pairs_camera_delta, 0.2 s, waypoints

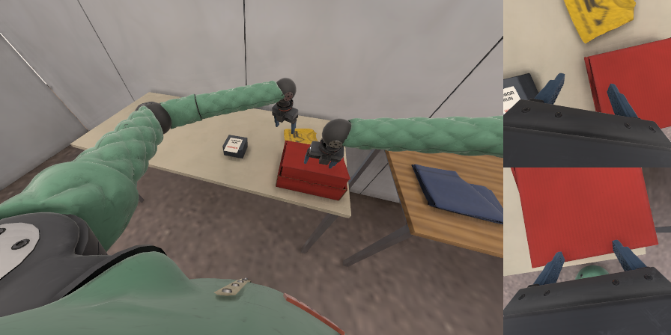R 278 -19 701, 8 41 91, 96 20 -17, 90. L 166 -200 836, 17 50 85, 76 48 -44, 80. Base. Head 17 49. Camera 717, 0 -65 -76

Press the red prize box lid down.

R: position x=+1 y=+2 z=+2 rotation rx=-0.6 ry=-0.1 rz=+0.1 | L: position x=-17 y=+2 z=-4 rotation rx=+2.5 ry=+1.9 rz=+2.3 grip=-8 | base forward=+0 left=+0 turn_left=+0.1 | head pan=-0.1 tilt=+0.0
